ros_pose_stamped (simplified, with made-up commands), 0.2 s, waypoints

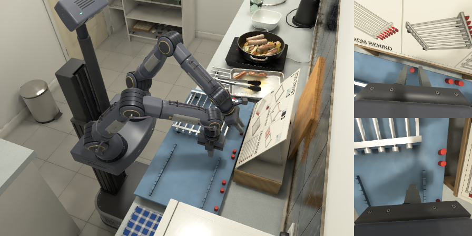R 548 -66 117, 0 0 -100, 100 0 0, 0. L 637 136 108, 53 9 -84, 17 -99 0, 27. Base. Camera 744 -814 1164, -29 62 -73, 92 38 -5
right_pose: {position: {x: 0.5481, y: -0.0661, z: 0.1172}, orientation: {x: 0.706, y: 0.708, z: 0.000, w: 0.000}}
right_gripper: {position: 0.0000}
left_pose: {position: {x: 0.6375, y: 0.1364, z: 0.1084}, orientation: {x: -0.956, y: -0.082, z: -0.281, w: 0.024}}
left_gripper: {position: 0.0271}
base: {forward: 0.0000, left: 0.0000, turn_left: 0.000}

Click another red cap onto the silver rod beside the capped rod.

right_pose: {position: {x: 0.5488, y: -0.0652, z: 0.1176}, orientation: {x: 0.706, y: 0.708, z: 0.000, w: 0.000}}
left_pose: {position: {x: 0.6388, y: 0.1368, z: 0.1101}, orientation: {x: -0.956, y: -0.084, z: -0.281, w: 0.023}}
